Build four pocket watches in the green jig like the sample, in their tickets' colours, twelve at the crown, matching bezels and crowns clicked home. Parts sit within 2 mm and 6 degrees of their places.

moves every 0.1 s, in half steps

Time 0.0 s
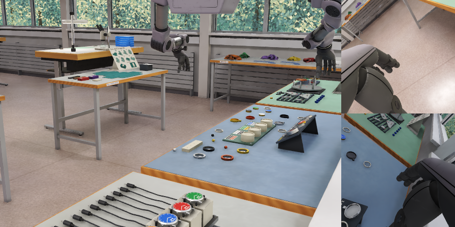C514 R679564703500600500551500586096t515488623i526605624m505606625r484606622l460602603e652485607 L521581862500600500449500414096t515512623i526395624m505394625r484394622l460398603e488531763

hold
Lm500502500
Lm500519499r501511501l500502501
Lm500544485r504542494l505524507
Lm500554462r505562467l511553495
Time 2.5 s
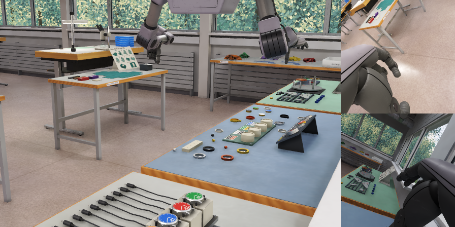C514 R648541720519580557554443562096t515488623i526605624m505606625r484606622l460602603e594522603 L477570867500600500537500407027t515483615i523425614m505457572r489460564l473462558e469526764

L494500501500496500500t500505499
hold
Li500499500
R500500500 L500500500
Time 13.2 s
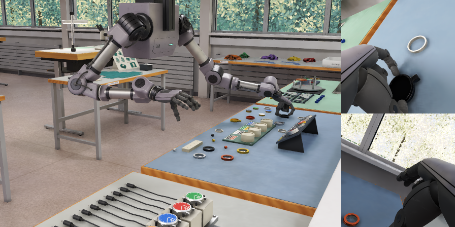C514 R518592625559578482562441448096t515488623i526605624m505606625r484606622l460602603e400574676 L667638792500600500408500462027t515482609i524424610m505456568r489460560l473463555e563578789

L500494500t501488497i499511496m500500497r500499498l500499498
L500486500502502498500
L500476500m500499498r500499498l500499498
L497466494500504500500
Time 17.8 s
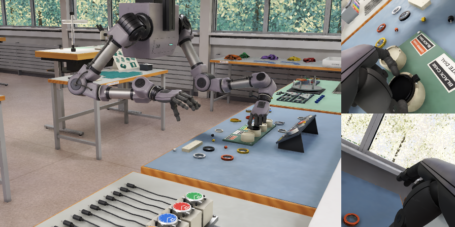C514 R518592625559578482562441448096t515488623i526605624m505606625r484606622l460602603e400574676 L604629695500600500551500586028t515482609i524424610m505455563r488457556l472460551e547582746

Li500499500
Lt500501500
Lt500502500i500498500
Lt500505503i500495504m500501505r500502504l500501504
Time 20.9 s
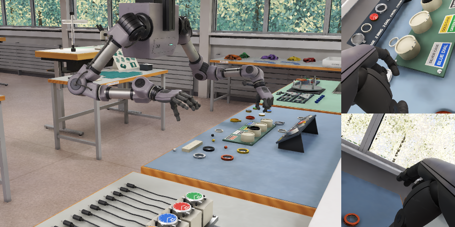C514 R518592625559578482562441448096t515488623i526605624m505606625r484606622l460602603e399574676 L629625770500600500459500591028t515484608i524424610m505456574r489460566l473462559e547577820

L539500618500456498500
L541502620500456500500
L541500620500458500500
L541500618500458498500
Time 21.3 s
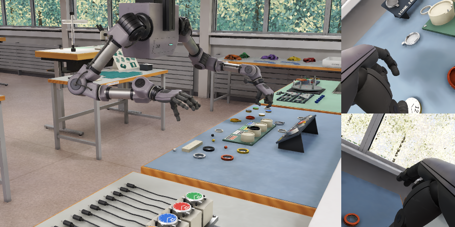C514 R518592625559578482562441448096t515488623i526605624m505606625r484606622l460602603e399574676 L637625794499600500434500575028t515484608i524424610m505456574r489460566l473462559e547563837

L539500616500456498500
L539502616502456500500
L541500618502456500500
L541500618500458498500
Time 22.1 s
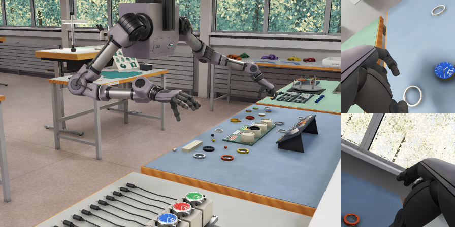C514 R518592625559578482562441448096t515488623i526605624m505606625r484606622l460602603e400574676 L654625843500600500403500523028t515484608i524424610m505456574r489460566l473462559e552553841

L511502533502486500500
L505504515
hold
hold
L500500498500500500500
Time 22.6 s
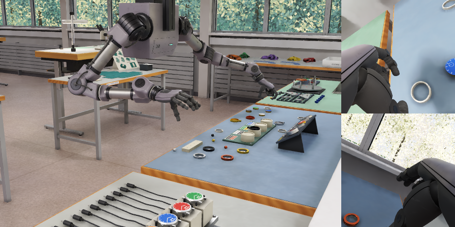C514 R518592625559578482562441448096t515488623i526605624m505606625r484606622l460602603e400574676 L655625846500600500402500519028t515484608i524424610m505456574r489460566l473462559e554554839

L500504498
L499522492
L499540486
L500550480
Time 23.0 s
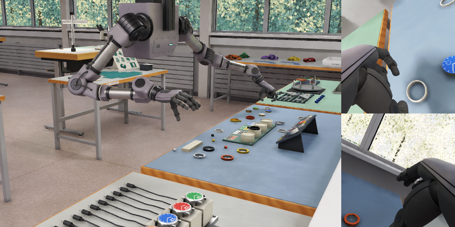C514 R518592625559578482562441448096t515488623i526605624m505606625r484606622l460602603e400574676 L655628845500600500402500519028t515484608i524424610m505456574r489460566l473462559e555558836

L500548482
L499536490
L498524496
L500514500
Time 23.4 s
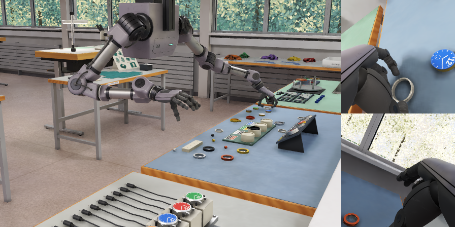C514 R518592625559578482562441448096t515488623i526605624m505606625r484606622l460602603e400574676 L654638842500600500402500519028t515484608i524424610m505456574r489460566l473462559e556562830

L500508500
hold
hold
hold
Lt500495500i500503500
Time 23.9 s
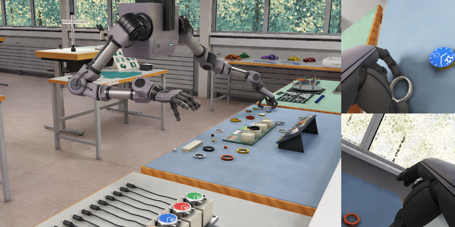C514 R518592625559578482562441448096t515488623i526605624m505606625r484606622l460602603e400574676 L654639842500600500402500519028t515484608i524424610m505456574r489460566l473462559e557563829

Lt500493500i500505500
Li500505500
Li500505500
Lt500501499i500502499
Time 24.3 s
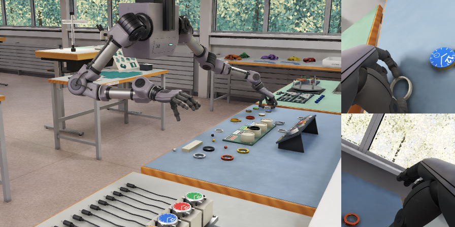C514 R518592625559578482562441448096t515488623i526605624m505606625r484606622l460602603e400574676 L655639842500600500402500519022t515479609i523428610m505456574r489460566l473462559e557563829

Lt501499499i500503499m500500497r500500497l500500498
hold
Lt501496500i500503500m500500497r500500497l500500497
Lm500500497r500500497
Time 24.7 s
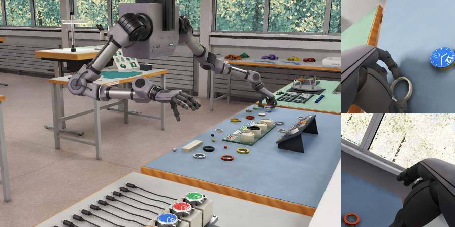C514 R518592625559578482562441448096t515488623i526605624m505606625r484606622l460602603e400574676 L654639842500600500402500519022t515479608i523429609m505456571r489460563l473462557e557563829

Lt500496499m500500497l500500498
Lm500500497r500499498l500499498
L500500500m500500497r500499498
L500496500
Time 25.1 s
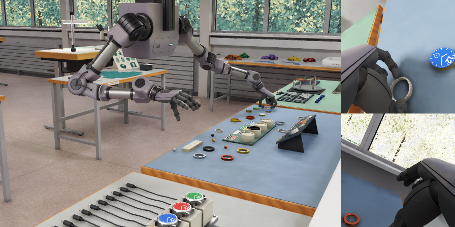C514 R518592625559578482562441448096t515488623i526605624m505606625r484606622l460602603e400574676 L655639842500600500402500519021t515479608i523429610m505456567r488459560l473462554e557563829

L500486500
L500476500
L498466496500502500500
L494452483500506500500
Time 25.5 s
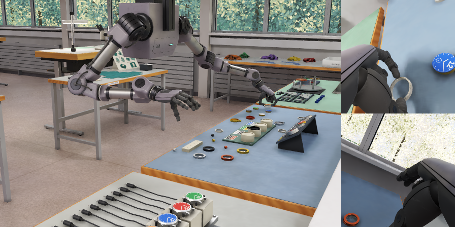C514 R518592625559578482562441448096t515488623i526605624m505606625r484606622l460602603e400574676 L654634842500600500402500519021t515479608i523429610m505456566r488459559l473461554e555561833

L486448460498514500500
L478454438498522500500
L472470417500528500500
L464486396500534500500
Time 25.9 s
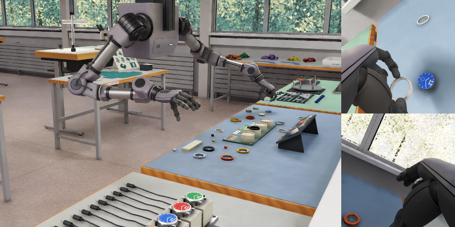C514 R518592625559578482562441448096t515488623i526605624m505606625r484606622l460602603e400574676 L651625832500600501405500531021t515479608i523429610m505456566r488459559l473461554e549554843

L461498388498538502500
L459500385498540502500
L461500384498540500500
L461500386498540500500
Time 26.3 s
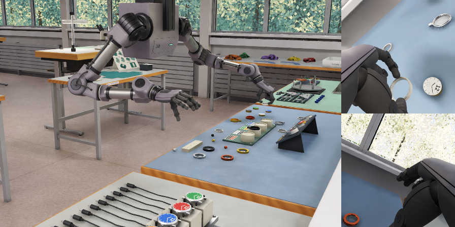C514 R518592625559578482562441448096t515488623i526605624m505606625r484606622l460602603e400574676 L641624805500600501419500559021t515479608i523429610m505456566r488459559l473461554e546558841

L461500384498540502500
L461500384500540502500
L461500384500540500500
L461500386498538500500
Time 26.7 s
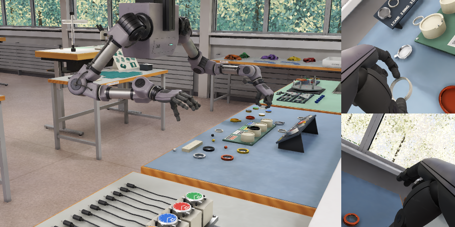C514 R518592625559578482562441448096t515488623i526605624m505606625r484606622l460602603e400574676 L633624780500600501440500580021t515479608i523429610m505456566r488459559l473461554e545571830

L461500386498538500500
L461500386500538500500
L461500386500540502500
L461500386500540502500
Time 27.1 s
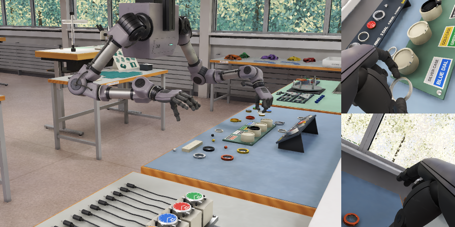C514 R518592625559578482562441448096t515488623i526605624m505606625r484606622l460602603e400574676 L624624755500600500466500594021t515479608i523429610m505456566r488459559l473461554e544583810

L461500386500538500500
L461500388500538500500
L461500388500538502500
L463498386500538502500
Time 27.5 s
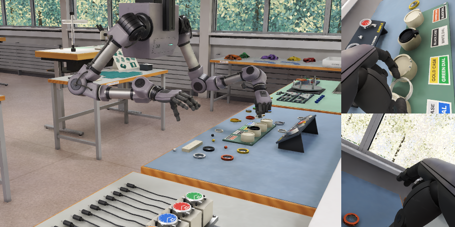C514 R518592625559578482562441448096t515488623i526605624m505606625r484606622l460602603e400574676 L616624730500600500495500600021t515479608i523429610m505456566r488459559l473461554e544590783

L463498386500538500500t501496500i499504498l500500499
L460500390500538500500
L464500398500536500500
L470500411500530500500
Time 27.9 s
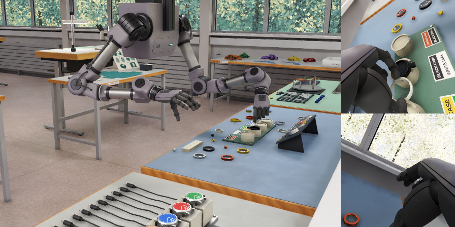C514 R518592625559578482562441448096t515488623i526605624m505606625r484606622l460602603e400574676 L607624705500600500524500597021t515479609i523429610m505456566r488459559l473461553e543587757

L478500434500522500500
L484500460500514500500
L492500479500508500500
hold
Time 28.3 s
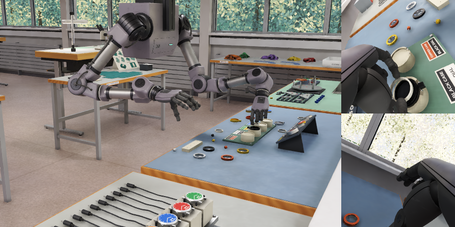C514 R518592625559578482562441448096t515488623i526605624m505606625r484606622l460602603e400574676 L604624695500600500535500594021t515479609i523429610m505456566r488459559l473461553e543584747

hold
hold
hold
hold
L500506500
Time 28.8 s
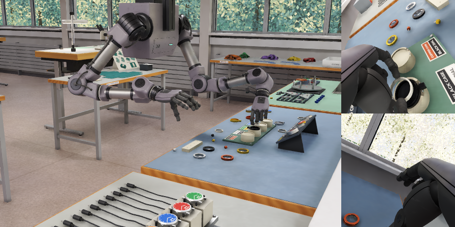C514 R518592625559578482562441448096t515488623i526605624m505606625r484606622l460602603e400574676 L604624695500600500536500593021t515479609i523429610m505456566r488459559l473461553e543584747

L498514500
L498516500
L500512500
L500510500
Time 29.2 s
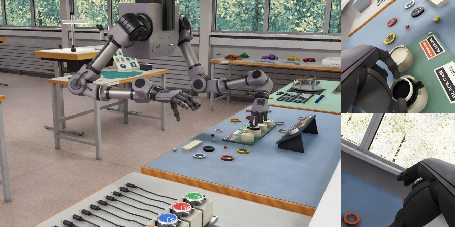C514 R518592625559578482562441448096t515488623i526605624m505606625r484606622l460602603e400574676 L604627695500600500536500593021t515479609i523429609m505456566r488459559l473461553e543584748

L500508500
L500508502
L500508502
hold
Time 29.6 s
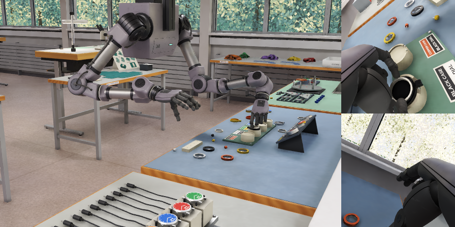C514 R518592625559578482562441448096t515488623i526605624m505606625r484606622l460602603e400574676 L604628695500600500536500593021t515479609i523430609m505456566r488459559l473461553e543584748

hold
hold
Lt501498499i500502499
Lt500499500i500501500
Lt500501500i500499500
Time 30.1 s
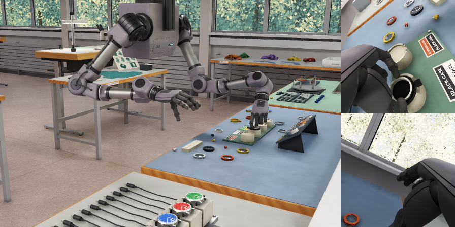C514 R518592625559578482562441448096t515488623i526605624m505606625r484606622l460602603e400574676 L604628695500600500536500593021t515479609i523429609m505456566r488459559l473461553e543584748

hold
Lt500502500i500498500
Lt500502500i500498500
Lt500505500i500496500
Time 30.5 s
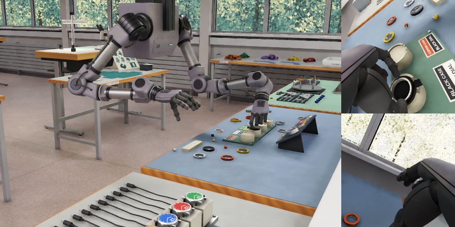C514 R518592625559578482562441448096t515488623i526605624m505606625r484606622l460602603e400574676 L604628695500600500536500593024t515481609i523427609m505456566r488459559l473461553e542584748

Lt500505500
Lm500500501r500500501l500500501
Lt500501500m500500504r500501504l500501503
Lt500499500m500500506r500501505l500501504
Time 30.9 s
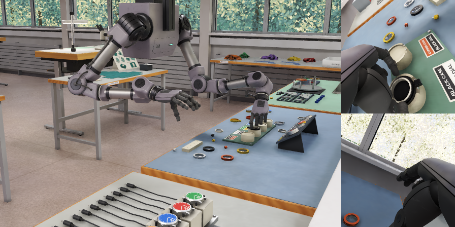C514 R518592625559578482562441448096t515488623i526605624m505606625r484606622l460602603e400574676 L604628695500600500536500593030t515485609i524424609m505456568r489459560l473462555e543584748

Lm500500505r500501505l500501504
Lm500500504l500500503
Lr500500502
Ll500500501
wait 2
L500498500t500502501i500497502
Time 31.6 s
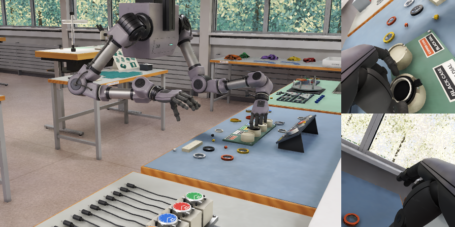C514 R518592625559578482562441448096t515488623i526605624m505606625r484606622l460602603e400574676 L604628695500600500536500593029t515484609i524424609m505456574r489460566l473463559e543584748

L500494500t500504504i500495505
L500488500t500504504
L500486500
L501486506
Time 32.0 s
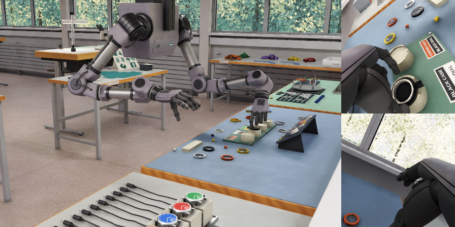C514 R518592625559578482562441448096t515488623i526605624m505606625r484606622l460602603e400574676 L604626695500600500536500593035t515488613i524419614m505456574r489460566l473463559e542584748

L502488518500502500500
L506492541500506500500
L510498563500510500500
L516502588500514502500
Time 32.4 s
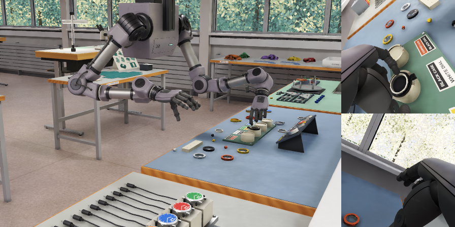C514 R518592625559578482562441448096t515488623i526605624m505606625r484606622l460602603e399574676 L605624703501600500539500592035t515488613i524419614m505456574r489460566l473463559e544586754

L518502604500516502500
L521498613500516500500
L519500614500518500500
L519502614500518500500
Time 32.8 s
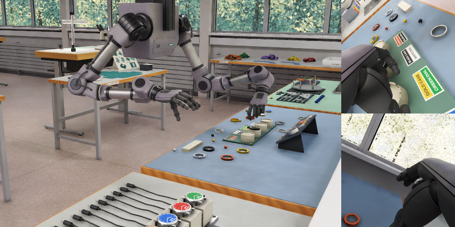C514 R518592625559578482562441448096t515488623i526605624m505606625r484606622l460602603e399574676 L609624727500600499551500586035t515488613i524419614m505456574r489460566l473463559e550587774

L521502617502518500500
L521500617502518502500
L519500614500518502500
L519500614500518500500
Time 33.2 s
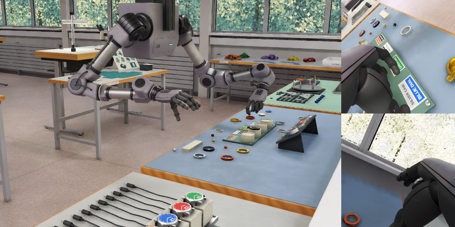C514 R518592625559578482562441448096t515488623i526605624m505606625r484606622l460602603e399574676 L613624749500600500561500579035t515488613i524419614m505456574r489460566l473463559e556582794

L519500612500518500500
L517500596500514500500
L514500580500512500500
L509500555502508500500
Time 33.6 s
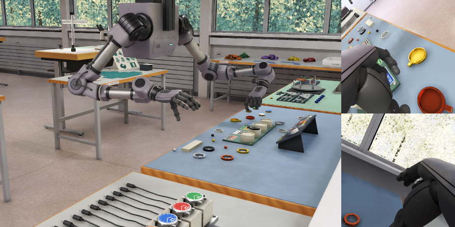C514 R518592625559578482562441448096t515488623i526605624m505606625r484606622l460602603e399574676 L617624774500600499571501571035t515488613i524419614m505456574r489460566l473463559e559575808

L505500531502506500500
L503500514
hold
hold
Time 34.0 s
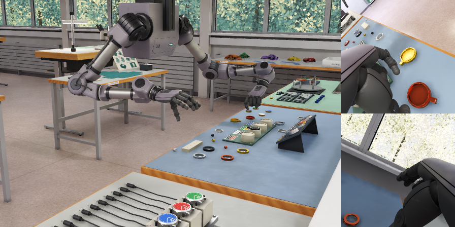C514 R518592625559578482562441448096t515488623i526605624m505606625r484606622l460602603e400574676 L618624778500600500573500569035t515488613i524419614m505456574r489460566l473463559e560574810

hold
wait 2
L496522504
L493544507500498500500
L489554507
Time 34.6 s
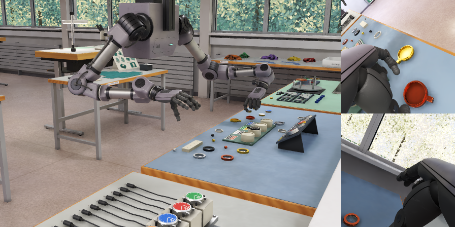C514 R518592625559578482562441448096t515488623i526605624m505606625r484606622l460602603e400574676 L617627779500600500573500569035t515488613i524419614m505456574r489460566l473463559e559575809

L491548507500498500500
L495534506
L500522502
L502514500
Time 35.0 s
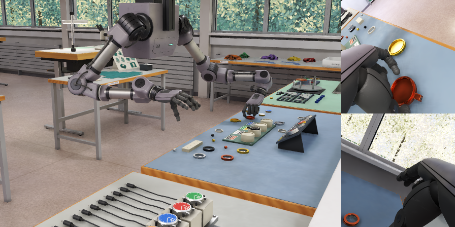C514 R518592625559578482562441448096t515488623i526605624m505606625r484606622l460602603e400574676 L616637780500600500572500570035t515488613i524419614m505456574r489460566l473463559e558577806

L500508500
L500504500
hold
hold
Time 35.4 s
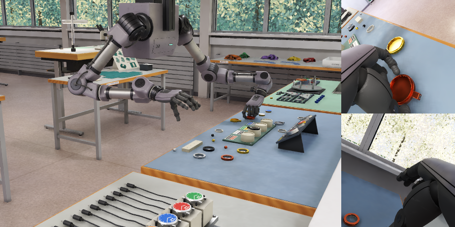C514 R518592625559578482562441448096t515488623i526605624m505606625r484606622l460602603e400574676 L616638780500600500572500570035t515488613i524419614m505456574r489460566l473463559e558577806

hold
Lt500498498i500502498
Lt501495495i500505495
Lt500495496
Lt500496498i500504498
Lt500496500i500504500
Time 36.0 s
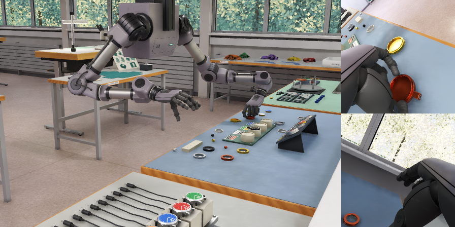C514 R518592625559578482562441448096t515488623i526605624m505606625r484606622l460602603e400574676 L616638780500600500572500570027t515483609i524424610m505456574r489460566l473463559e558577806

Li500501500
Lt501494499i500504499m500500499r500500499l500500499
Lt500490498i499508497m500500497r500500497l500500498
Lt501488497i499511496l500500497
Lm500500497r500500497
Lm500500497r500500497l500500498
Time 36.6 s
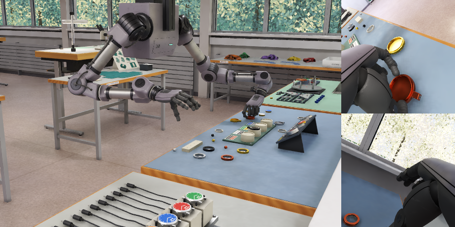C514 R518592625559578482562441448096t515488623i526605624m505606625r484606622l460602603e400574676 L616638780500600500572500570027t515482609i524424610m505456571r489460563l473463556e558577806

Lm500500497l500500498
Lm500500497r500500497l500500498
hold
L500496500m500500497r500499497l500499498
